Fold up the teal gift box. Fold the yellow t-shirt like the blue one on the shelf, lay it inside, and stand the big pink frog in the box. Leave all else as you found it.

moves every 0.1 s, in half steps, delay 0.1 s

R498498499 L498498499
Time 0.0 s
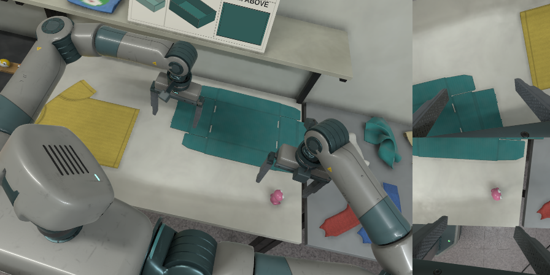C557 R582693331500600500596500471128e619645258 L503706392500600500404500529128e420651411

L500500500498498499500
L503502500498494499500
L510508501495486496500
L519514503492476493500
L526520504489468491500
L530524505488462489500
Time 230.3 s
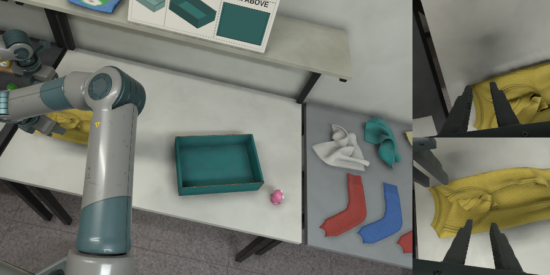C557 R402732391512592537589507454034e467629349 L388737424506600504596495474034e316663371

R418510524498472485500 L497510495500498500500
R435512520498476487500e432548502 L495510493500496500500
R450516515501482490500e456556504 L497512492
R471520512501488496500 L497512492502496501500
R481526507501490498500 L498510493
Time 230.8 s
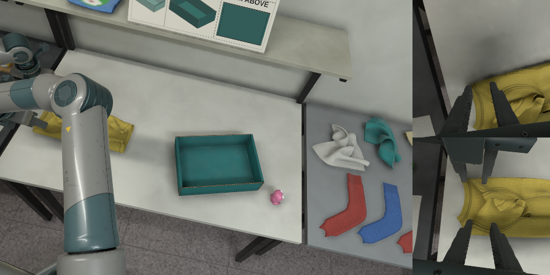C557 R386735396515592537596495472034e450638350 L387740423507600504597494476034e315665370

R489528506 L497510495
R492528503502494501500e496542507 L497510495500498500500
R495524503502496501500e503544508 L498510496
R496520502502496501500e509544508 L500508497
R500514503 L501506498
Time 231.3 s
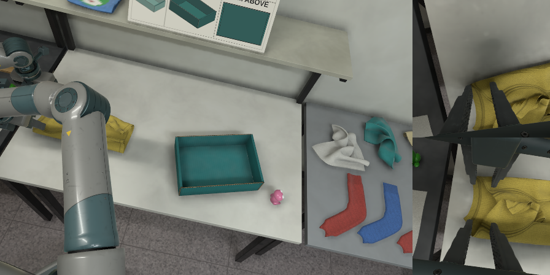C557 R382741398514591538597495477034e449646351 L386743422506600504597495478034e314666370

R500510500 L500506497
R501508498 L500506497
R500508497 L500506497
R501510496 L503506497
R501508498 L503506497
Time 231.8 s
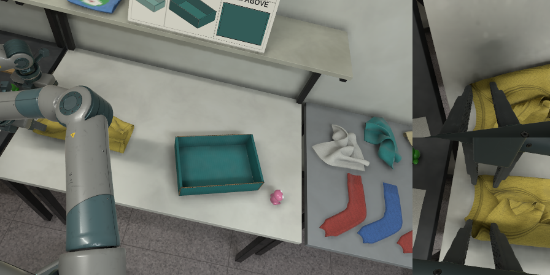C557 R382744398513591539597495478034e449650351 L386745422506600504597495478034e314667370

hold
hold
hold
hold
R501502498500500500497 L500502497500500500497
hold
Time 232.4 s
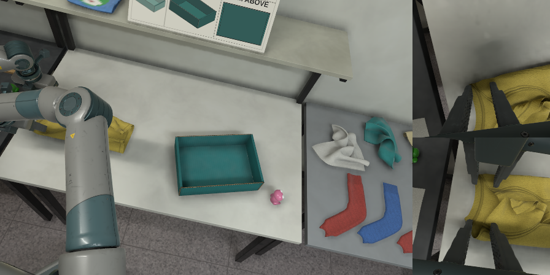C557 R382745398513591539597495478034e449650351 L386746422506600504597495478034e314668370

R501502498500500500497 L500502497500500500497
hold
R501502498500500500497 L501502498499500502497
hold
R500502497499500502497 L498502499500500500497
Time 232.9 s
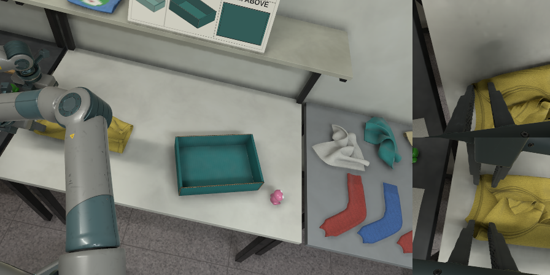C557 R382745398514591539597494478026e449650351 L386746422507600504597494478026e314668370

L498502499
R500502497500500503497 L498502499500500500497
hold
R501502498500498500497 L500502497500500503497
hold
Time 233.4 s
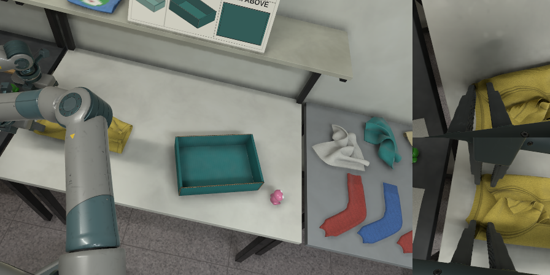C557 R382745398514591539597495478021e449650351 L386746422507600504597494478021e314668370

R501502498500500500497 L500502497502500501497
hold
R500502497500500503497 L498502499500500500497
hold
R500502497499500502497 L498502499499500502497
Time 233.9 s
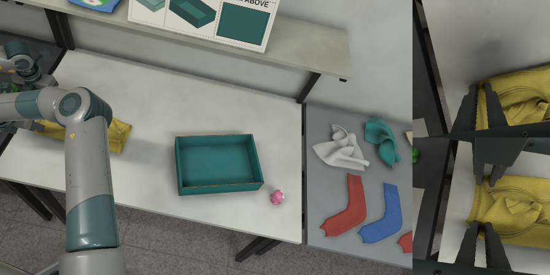C557 R382745398514591539597494478015e449650351 L386745422507600504597495478015e314668370

R500502497500500500500
R500502497500500500497 L500502497500500500497
hold
R501502498500500500497 L498502499502500501497
hold
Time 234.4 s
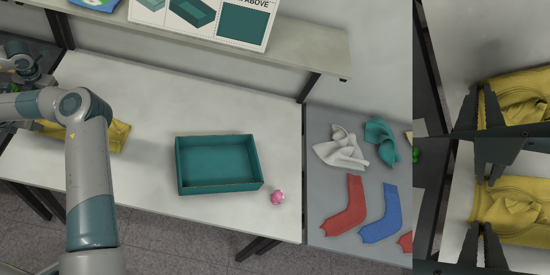C557 R382745398514591539598495479011e449650351 L386745422507600504597494478011e314668370

L498502499500500503497
hold
R501502498499500502497
hold
hold
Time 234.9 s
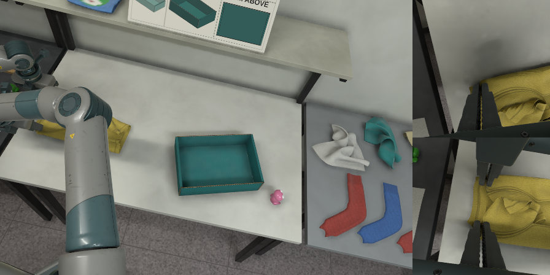C557 R382745398514591539598494479005e449650351 L386745422506600504597495478004e314668370

hold
R503494497500500503500 L503496497
R504486495502500504507 L503488497500500503500
R507478495 L507478495500500506500
R510472495500500506500 L510470495502500507500e518480507
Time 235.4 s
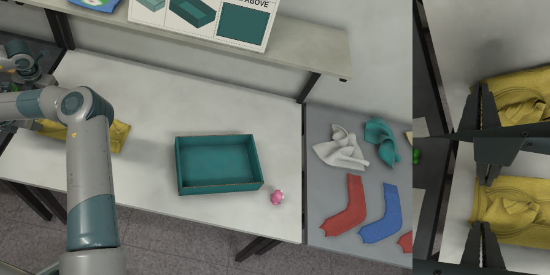C557 R382744398512591539598496478005e450650352 L386745422505600504598496478003e314667370

R512466495502500507500 L514464496502500507500e523472510
R515464495502500507500 L515462495502500507500e522472508
R519462493502500507500 L519462493502500507500e528478511
R522460493501500508500 L522460493503500508500
R525458493502500510500 L525458493502500510500
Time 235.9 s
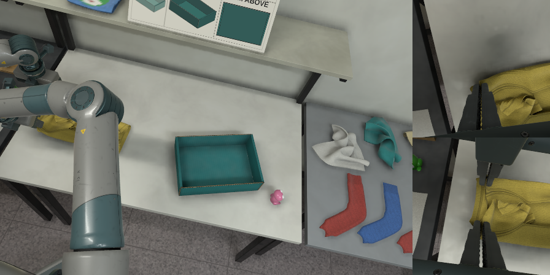C557 R385737397508591540598501478006e456645352 L389738422500600505598501478003e318662372

R529458491502500510500 L531458492502500510500
R535458491502500510500 L535456491502500510500
R539458489502500510500 L539458489504500511500
R543458487501500511500 L545460488504500511500
R546460487501500511500 L549460487502500513500
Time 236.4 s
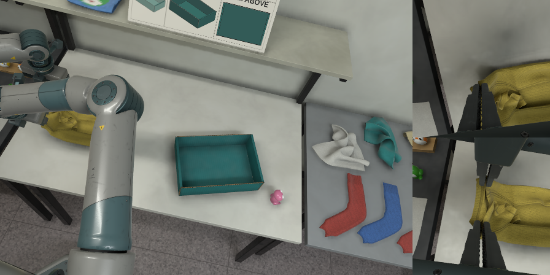C557 R392728396501591542597509479006e468638352 L396729420493600507597508478003e325656374

R552466487501500511500 L553464485502500513500
R554468486501500511500 L557466483502500513500
R558472485502500513500 L561470484504500511500
R560474483502500513500 L564474484504500511500
R564480481502500513500 L565480483504500511500
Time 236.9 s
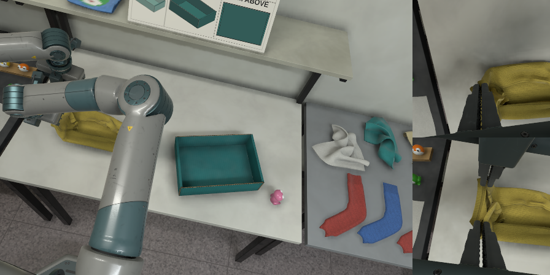C557 R403721393493590543596517479006e485634350 L408722418484598509596517479003e339651376

R565486483502500510500 L567484481502500513500
R567492481502500510500 L568490483502500513500
R565498483502500513500 L568496483502500513500
R565502483502500513500 L565502483504500511500
R564508484502500513500e587520470 L563506483505500512500
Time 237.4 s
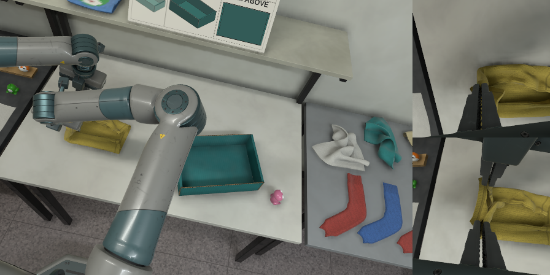C557 R417719390485588545594526479006e504634345 L422720414476596510594526479003e357649377

R560512483502500513500 L561512484505500512500
R557516483504500511500 L558516485504500511500
R553520485502500510500 L556520485504500511500
R550524488502500510500 L552524487504500511500
R546528487502500510500 L546526487504500511500
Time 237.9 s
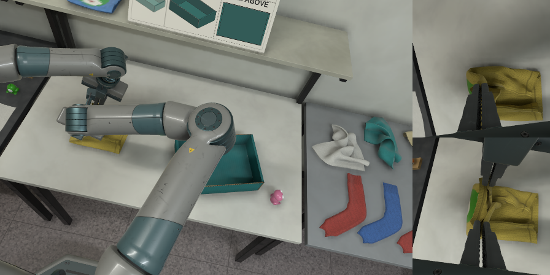C557 R429723387478586546592535480006e522639339 L435723411467594512592535480003e375651375

R542530489504500511500 L542528489502500510500
R536532489504500511500 L536530489502502510500
R532532491502500510500 L532532491502502510500
R526532491502500510500 L528530492503500508500
R522530493502500510500e537536476 L522530493503500508500
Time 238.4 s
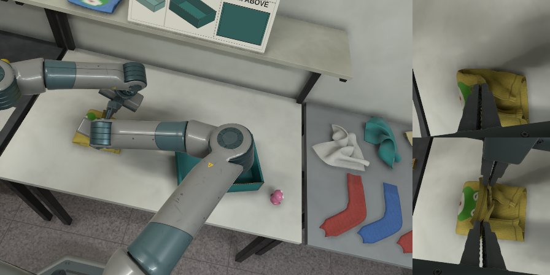C557 R438730385471583548589542481006e535648332 L444730409460590514588542480003e391655371

R517530493501500508500 L519530493503500508500
R515528495502500507500 L515528495503502508500
R512528495502500507500 L512526495
R510524495 L508524497503500505500
R505520497500500506500 L505520497502500504500
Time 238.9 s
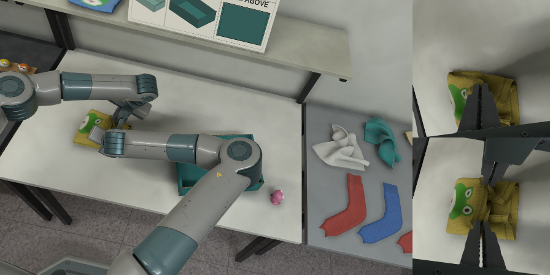C557 R442736384466580549586548481006e541655328 L448737408455588515586548481003e400660367

R503518497502500504500 L505516497502500504500
L500510497
R500506497
hold
hold
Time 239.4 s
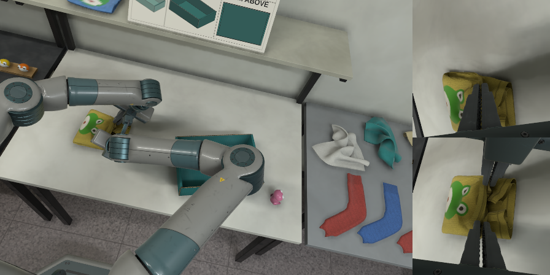C557 R443739384464579550584550481006e544660326 L449740408452587516585550481003e404663365

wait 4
R496498499
hold
hold
R497498500
hold
hold
R498498499500500500540 L498498499500500500540
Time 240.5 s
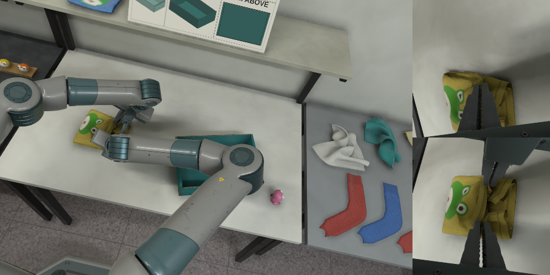C557 R443739384464579550585550481006e544660326 L449740408453587516585550481003e404663365

R498498499500500500540 L498498499500500500540
R498498499500500500529 L498498499500500500525
L497498497
hold
hold
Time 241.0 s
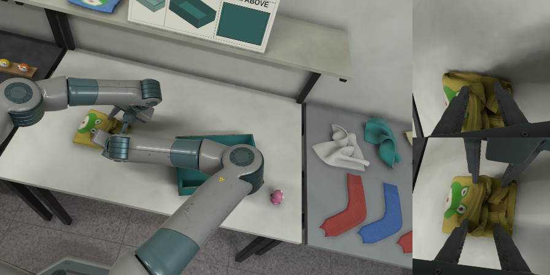C557 R443739384464579550584550481048e544660326 L449740408452587516585550481048e404663365

R498498499500500497500
R500498497498500493500 L498498499500500494500
R500498497496500486500 L498498499498500487500
R500498497494500476500 L498498499496500478500
R500498497494500468500 L500500497492500469500
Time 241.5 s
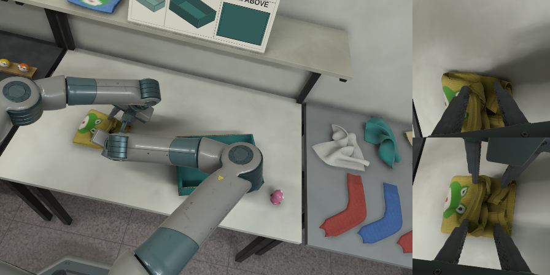C557 R443739384466581549586547481048e542658327 L449740408455588515586548481048e402663366

R504496498492500461500e424438551 L504500495490500462500
R511498496492500461500 L510500495492500461500
R520498496492500464500 L518498492492500461500
R525500493492500469500 L522498490494500468500
R528498492494500476500 L525500490494500476500
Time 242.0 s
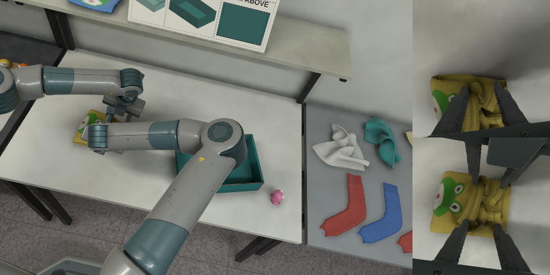C557 R445739384488589544595523479048e529647336 L451740408478597511595524479048e386662373

R527500494498500485500 L525502490496500483500
R527500494498500490500 L524502491
R527502494 L524500491498500493500
R524500494498500496500 L522500490
R522500496 L521498491498500496500
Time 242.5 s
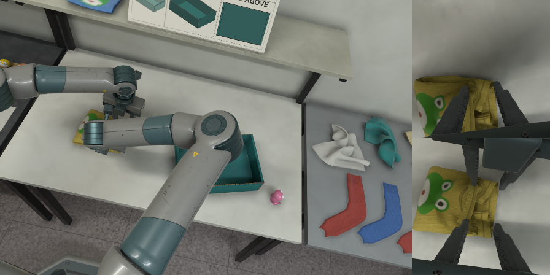C557 R451739383499591542597511479048e527643337 L456740406490599508597511478048e383664374

R520498496501500496500 L518500492
R515500495 L512498495500500497500
R508498497
L503498497
hold
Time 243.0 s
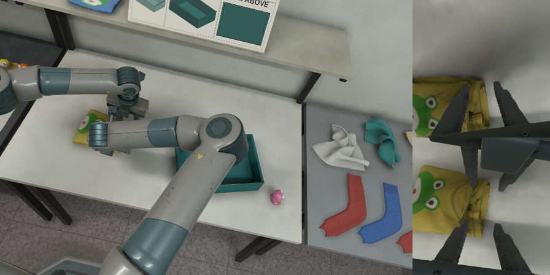C557 R455740382500591542597509479048e529643335 L460741405492599507597509478048e385664373

hold
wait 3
L496498499
hold
hold
hold
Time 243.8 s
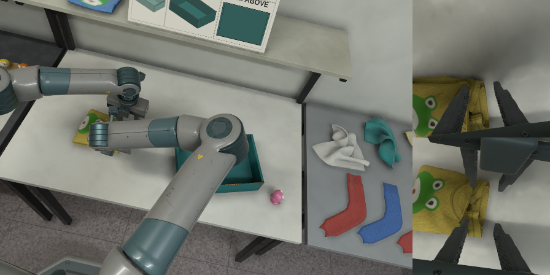C557 R455740382501591542597509479048e529643335 L460741405492599507597509478048e385664373

R500494497 L500492497
R503490497 L503488497
R503484497 L503482497
R501480498 L500480497
R497478500 L496478499
R492476501e492480501 L492476501
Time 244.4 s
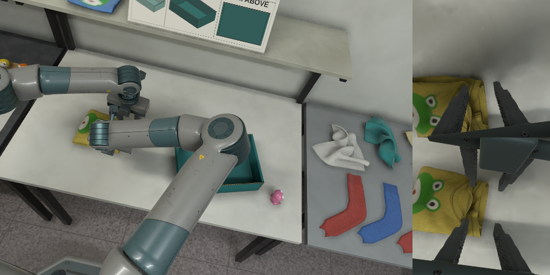C557 R456738382501591542597509479048e530642334 L461739405492599507597509478048e385663373

R486478501 L486478501
R482480500 L483480501
R480484501 L480484501
R479488503 L479488503
R479492503 L479490503
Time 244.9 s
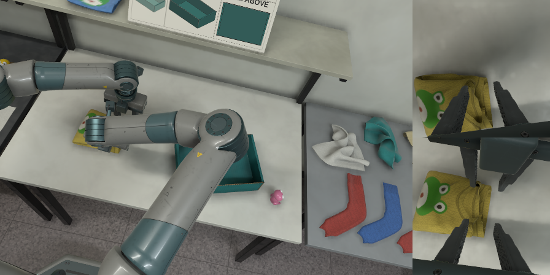C557 R454734383501591542597509479048e528638335 L458735405492599507597509478048e383661374

R482494503 L480494501
R487496502 L486496501
hold
hold
hold
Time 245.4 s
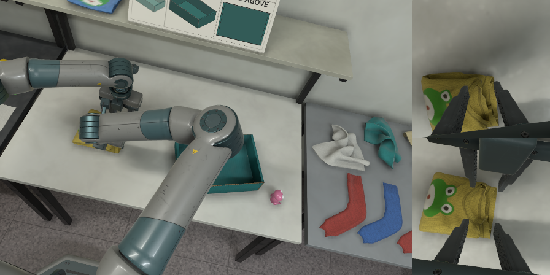C557 R450733383501591542597509479048e525637336 L455734406492599507597509478048e379660374

R495506496498500499492 L496502499500500497492
R491512495495500496500 L493508502500500494500
R487522494494500495500 L488514505499500492500
R484526494494500495500 L485520505498500490500
R487528494494500495500 L485520505497500492500
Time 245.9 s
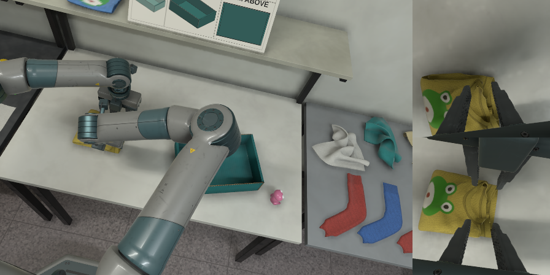C557 R449735383502592540597507479040e523638338 L454735406495600507597507478040e377661375

R490524496495500496500 L489520504498500493500
R494522498 L493518502
R497518497 L496516502
R497518497 L498516499
R498514499 L500514497
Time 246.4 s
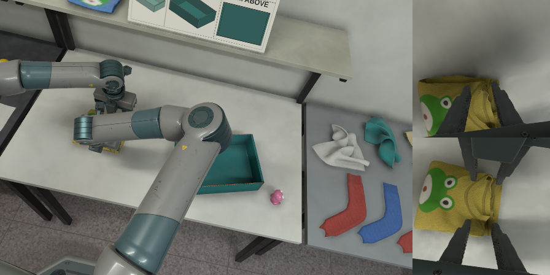C557 R448740382504593537598504478040e519641341 L452740408499600506598502478040e373665376

R498510499
hold
hold
hold
hold
R498498499501500498497 L498500499500500500497
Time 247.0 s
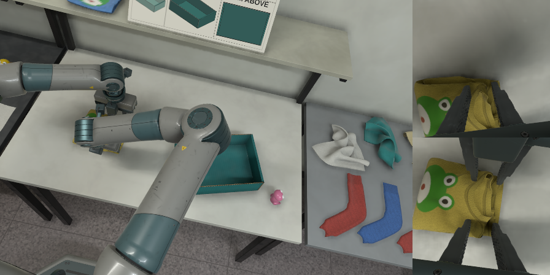C557 R447742382504593537598504479040e519643341 L452742407499600506598502478040e373666376

hold
R500498497500500500497 L498500499500500500497
L498500499500500500497
R500498497500500500497
L498498499500500500497
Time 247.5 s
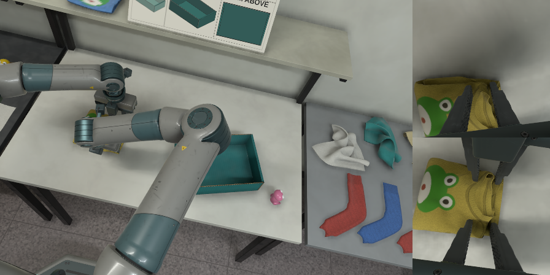C557 R448742382504593537598504478031e519643341 L452742408499600506598502478034e373666376

R498500499500500500497
L498498499500500500497
R498498499500500500497
R498498499 L500498497500500500497
R498498499501500498497
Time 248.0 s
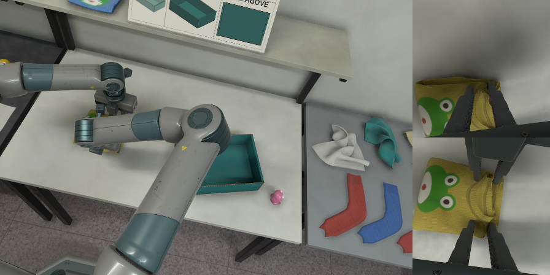C557 R448743382504593537598504479026e519643341 L452742408499600505598502478025e373666376

L497498497501500498497
R498498499500500500497
L498498499500500500497
R498498499500500500497
L500498497500500500497
